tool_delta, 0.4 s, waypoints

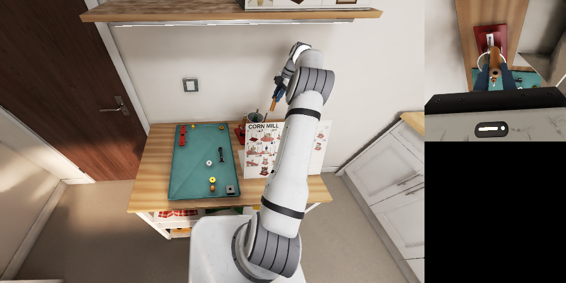R 337 490 717, -17 98 -4, 24 0 -97, 21. Base. Head -2 50. Camera 1638, 0 76 65, 100 0 0

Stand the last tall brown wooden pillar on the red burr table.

R491483505499500500479 B500500500
